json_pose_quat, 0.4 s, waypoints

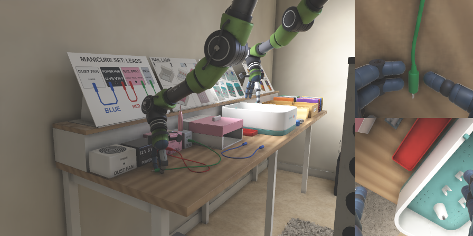R 657 -248 203, 5 0 -100, 92 -39 5, 126, tips 0 -75 146, 12 74 147, -12 74 147. L 382 432 0, -7 1 -100, -98 21 7, 22, tips 0 20 129, 12 -19 130, -12 -19 130. Base. Camera -458 824 355, 86 -47 -17, -48 -88 0
{"right": {"position": [0.657, -0.248, 0.203], "rotation": [0.013, 0.832, 0.553, 0.023], "gripper": 0.126, "thumb": [0.000, -0.075, 0.146], "index": [0.012, 0.074, 0.147], "middle": [-0.012, 0.074, 0.147]}, "left": {"position": [0.382, 0.432, 0.000], "rotation": [0.022, 0.629, -0.776, -0.026], "gripper": 0.022, "thumb": [0.000, 0.020, 0.129], "index": [0.012, -0.019, 0.130], "middle": [-0.012, -0.019, 0.130]}, "base": [0.000, 0.000, 0.000]}

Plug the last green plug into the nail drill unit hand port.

{"right": {"position": [0.657, -0.249, 0.204], "rotation": [0.018, 0.831, 0.555, 0.027]}, "left": {"position": [0.382, 0.432, -0.003], "rotation": [0.021, 0.624, -0.781, -0.027], "gripper": 0.014, "thumb": [0.000, 0.016, 0.129], "index": [0.012, -0.014, 0.131], "middle": [-0.012, -0.015, 0.130]}, "base": [0.000, 0.000, 0.001]}
